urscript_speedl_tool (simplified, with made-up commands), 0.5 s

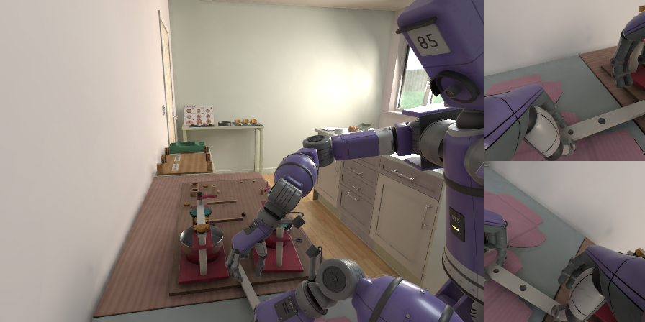R 18 464 570, 2 100 -6, -96 0 -28, 34, tips 15 22 124, 24 71 125, 6 72 126, -10 40 66. L 55 508 449, -10 93 36, 96 -1 29, 9, tips 15 -28 124, 15 -60 126, 7 -45 63, -10 -43 56. Base. Camera 542, 0 28 96, 100 0 0

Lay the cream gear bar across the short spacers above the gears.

right: speedl(in_tool([-0.003, -0.003, 0.073, 0.00, 0.02, -0.03]), a=5)
right: rq_move(164)
right: set_thumb([0.000, 0.000, 0.000])
right: set_index([0.000, 0.000, 0.000])
right: set_middle([0.000, 0.000, 0.000])
right: set_ring([0.000, 0.000, 0.000])
left: speedl(in_tool([0.000, 0.000, 0.000, 0.00, 0.00, 0.00]), a=5)
left: rq_move(255)
left: set_thumb([0.000, 0.000, 0.000])
left: set_index([0.000, 0.000, 0.000])
left: set_middle([0.000, 0.000, 0.000])
left: set_ring([0.000, 0.000, 0.000])
set_base([0.000, 0.000, 0.000])
